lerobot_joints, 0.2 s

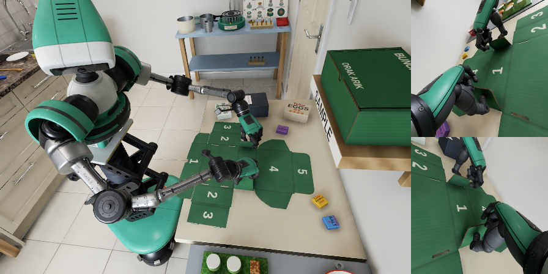R joints 63 33 -52 77 73 -53 -23, 643 -94 46, 10 12 -99, 63 76 15, 23, tips 19 21 106, 16 75 107, 6 44 74, -10 40 66, -21 39 60. L joints 60 26 -43 75 67 -58 -27, 647 74 46, 10 -12 -99, -60 79 -15, 23, tips 19 -21 106, 16 -75 107, 6 -43 74, -10 -40 66, -21 -39 59. Torso joints 191. Base. Camera 681 -636 784, -23 69 -69, 97 20 -11
{"right_j1.pos": 63.3, "right_j2.pos": 32.8, "right_j3.pos": -51.7, "right_j4.pos": 77.4, "right_j5.pos": 73.0, "right_j6.pos": -53.4, "right_j7.pos": -23.3, "right_grip.pos": 24, "right_thumb_x.pos": 18.7, "right_thumb_y.pos": 20.7, "right_thumb_z.pos": 105.7, "right_index_x.pos": 16.4, "right_index_y.pos": 74.5, "right_index_z.pos": 107.4, "right_middle_x.pos": 5.8, "right_middle_y.pos": 43.7, "right_middle_z.pos": 74.0, "right_ring_x.pos": -9.7, "right_ring_y.pos": 39.7, "right_ring_z.pos": 66.1, "right_little_x.pos": -21.3, "right_little_y.pos": 39.0, "right_little_z.pos": 59.6, "left_j1.pos": 59.9, "left_j2.pos": 25.8, "left_j3.pos": -43.5, "left_j4.pos": 74.7, "left_j5.pos": 66.8, "left_j6.pos": -58.5, "left_j7.pos": -27.2, "left_grip.pos": 24, "left_thumb_x.pos": 19.2, "left_thumb_y.pos": -20.7, "left_thumb_z.pos": 105.8, "left_index_x.pos": 16.3, "left_index_y.pos": -74.5, "left_index_z.pos": 107.4, "left_middle_x.pos": 5.9, "left_middle_y.pos": -43.1, "left_middle_z.pos": 73.9, "left_ring_x.pos": -9.7, "left_ring_y.pos": -40.1, "left_ring_z.pos": 66.0, "left_little_x.pos": -21.1, "left_little_y.pos": -39.1, "left_little_z.pos": 59.3, "t1.pos": 191.2, "forward.pos": 0.0, "left.pos": 0.0, "turn_left.pos": 0.0}

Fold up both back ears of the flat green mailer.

{"right_j1.pos": 59.1, "right_j2.pos": 32.6, "right_j3.pos": -52.2, "right_j4.pos": 80.8, "right_j5.pos": 65.3, "right_j6.pos": -45.3, "right_j7.pos": -15.0, "right_grip.pos": 27, "right_thumb_x.pos": 18.4, "right_thumb_y.pos": 18.3, "right_thumb_z.pos": 107.1, "right_index_x.pos": 16.4, "right_index_y.pos": 75.0, "right_index_z.pos": 107.7, "right_middle_x.pos": 5.8, "right_middle_y.pos": 43.7, "right_middle_z.pos": 74.2, "right_ring_x.pos": -9.7, "right_ring_y.pos": 39.8, "right_ring_z.pos": 66.0, "right_little_x.pos": -20.7, "right_little_y.pos": 39.1, "right_little_z.pos": 60.0, "left_j1.pos": 55.4, "left_j2.pos": 25.2, "left_j3.pos": -43.9, "left_j4.pos": 78.0, "left_j5.pos": 59.8, "left_j6.pos": -50.8, "left_j7.pos": -19.6, "left_grip.pos": 26, "left_thumb_x.pos": 17.2, "left_thumb_y.pos": -18.7, "left_thumb_z.pos": 106.8, "left_index_x.pos": 16.2, "left_index_y.pos": -74.6, "left_index_z.pos": 107.4, "left_middle_x.pos": 6.3, "left_middle_y.pos": -43.4, "left_middle_z.pos": 75.0, "left_ring_x.pos": -9.7, "left_ring_y.pos": -40.7, "left_ring_z.pos": 66.1, "left_little_x.pos": -20.7, "left_little_y.pos": -39.1, "left_little_z.pos": 60.0, "t1.pos": 191.2, "forward.pos": 0.8, "left.pos": 0.0, "turn_left.pos": 0.0}
